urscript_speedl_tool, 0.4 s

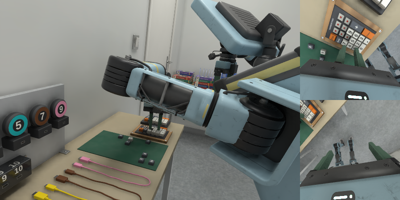R 331 165 886, 0 100 0, 68 0 73, 110. L 55 348 832, 0 100 0, 100 0 -4, 25. Base. Camera 398, 3 27 96, 99 -10 0

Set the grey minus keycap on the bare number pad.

speedl(in_tool([0.000, 0.000, 0.000, 0.00, 0.00, 0.00]), a=5) # right
rq_move(0) # right
speedl(in_tool([-0.119, -0.156, -0.003, -0.01, 0.00, -1.90]), a=5) # left
rq_move(197) # left
set_base([0.000, 0.000, 0.000])
